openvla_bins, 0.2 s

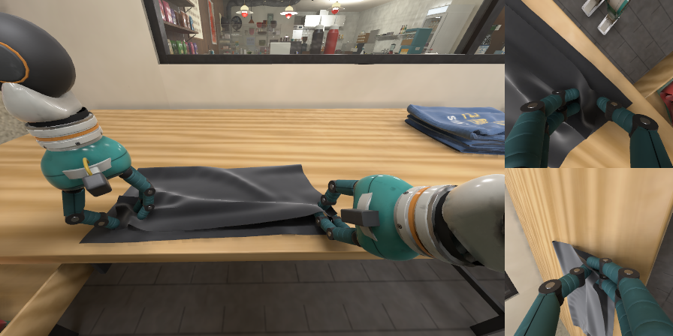R 128 70 297, -16 16 97, 1 99 -16, 0, tips 0 -4 146, 12 5 147, -12 5 149. L -226 85 302, 0 82 58, -75 38 -54, 24, tips 0 20 144, 12 -22 146, -12 -20 146. Base. Head 0 35. Camera 1059, 0 -82 -57

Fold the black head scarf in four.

128 128 128 128 128 128 0 128 128 128 128 128 128 128 128 128 128 126 126 128 128 128 50 128 128 128 128 128 128 128 127 128 128 128 128 128 128
